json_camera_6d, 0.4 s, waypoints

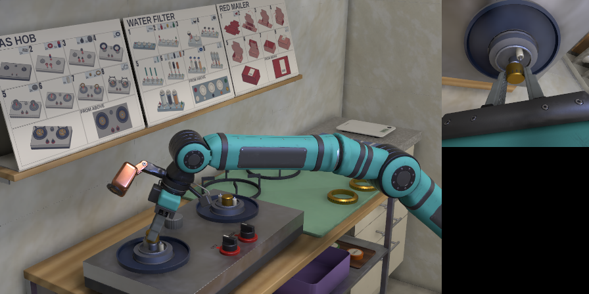R -163 205 1560, -40 87 28, 1 32 -95, 31. Camera 831, 0 -95 -31
{"arm": {"position": [-0.163, 0.205, 1.560], "rotation": [0.915, 0.378, 0.138, 0.012, 0.315, -0.949], "gripper": 0.031}}

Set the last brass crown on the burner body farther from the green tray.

{"arm": {"position": [-0.162, 0.216, 1.563], "rotation": [0.915, 0.379, 0.138, 0.012, 0.315, -0.949], "gripper": 0.021}}
